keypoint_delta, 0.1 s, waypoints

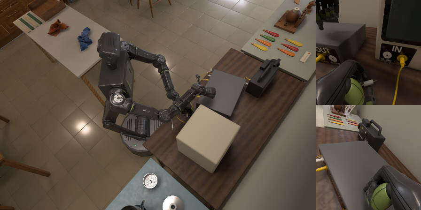R 205 1376 827, -1 97 24, 100 0 3, 0, tips 21 44 80, 17 47 124, 6 44 75, -10 41 66, -22 39 60. L 28 1499 708, 1 82 -57, -100 0 -3, 11, tips 17 -28 107, 17 -65 108, 6 -43 74, -9 -40 63, -21 -39 59. Base. Camera 1501, -12 87 48, 99 14 0

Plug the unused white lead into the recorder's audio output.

R501501500499499499499499499t501501501i500501500m500500500r500500500l500500501 L500500500506499500497499500t500499499i500499500m500500500r500500502l500500502 B500500500
